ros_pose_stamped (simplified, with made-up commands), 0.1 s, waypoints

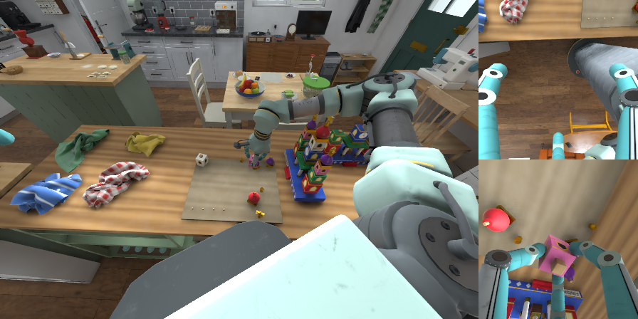R 470 -287 148, 13 6 -99, 80 -60 7, 38, tips 0 -28 146, 24 12 149, -24 13 149. L 371 260 532, 0 0 -100, 0 -100 0, 142, tips 0 82 147, 71 -41 147, -71 -41 147. Base. Head -26 49. Camera 96 -34 669, 58 -28 -76, -44 -90 0
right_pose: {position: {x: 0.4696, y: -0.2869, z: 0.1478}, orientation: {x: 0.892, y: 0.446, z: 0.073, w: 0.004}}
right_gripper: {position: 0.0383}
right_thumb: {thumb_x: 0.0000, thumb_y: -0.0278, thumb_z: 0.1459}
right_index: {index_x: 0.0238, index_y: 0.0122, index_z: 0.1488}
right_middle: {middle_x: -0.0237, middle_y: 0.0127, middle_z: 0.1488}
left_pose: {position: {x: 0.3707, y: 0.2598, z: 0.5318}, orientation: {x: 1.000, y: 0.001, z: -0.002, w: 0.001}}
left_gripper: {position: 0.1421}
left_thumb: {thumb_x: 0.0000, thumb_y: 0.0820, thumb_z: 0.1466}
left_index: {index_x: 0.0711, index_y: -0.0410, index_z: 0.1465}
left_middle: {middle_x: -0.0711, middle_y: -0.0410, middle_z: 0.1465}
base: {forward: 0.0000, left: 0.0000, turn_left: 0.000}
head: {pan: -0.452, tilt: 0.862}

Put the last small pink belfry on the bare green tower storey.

right_pose: {position: {x: 0.4651, y: -0.3372, z: 0.2455}, orientation: {x: 0.934, y: 0.349, z: 0.072, w: 0.012}}
right_gripper: {position: 0.0244}
right_thumb: {thumb_x: 0.0000, thumb_y: -0.0226, thumb_z: 0.1440}
right_index: {index_x: 0.0113, index_y: 0.0077, index_z: 0.1448}
right_middle: {middle_x: -0.0113, middle_y: 0.0079, middle_z: 0.1448}
left_pose: {position: {x: 0.3709, y: 0.2596, z: 0.5322}, orientation: {x: 1.000, y: 0.001, z: -0.001, w: 0.001}}
base: {forward: -0.0003, left: -0.0006, turn_left: 0.000}
head: {pan: -0.433, tilt: 0.859}
